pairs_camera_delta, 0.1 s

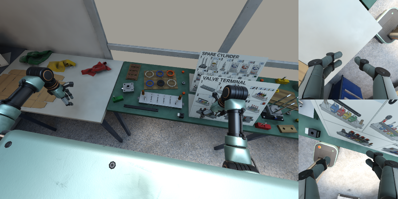R 364 92 717, 0 50 86, 98 -17 10, 88, tips 0 -53 146, 12 52 147, -12 52 147. L -488 7 743, 0 51 86, 49 75 -44, 30, tips 0 24 145, 12 -23 147, -12 -23 147. Base. Camera 788, 0 -51 -86

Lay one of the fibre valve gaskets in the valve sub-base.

R: position x=+0 y=+0 z=+0 grip=+1 thumb thumb_x=+0 thumb_y=+0 thumb_z=+0 index index_x=+0 index_y=+0 index_z=+0 middle middle_x=+0 middle_y=+0 middle_z=+0 | L: position x=+1 y=+1 z=+0 grip=+2 thumb thumb_x=+0 thumb_y=+2 thumb_z=+1 index index_x=+0 index_y=-2 index_z=+0 middle middle_x=+0 middle_y=-1 middle_z=+0 | base forward=+0 left=+0 turn_left=+0.0
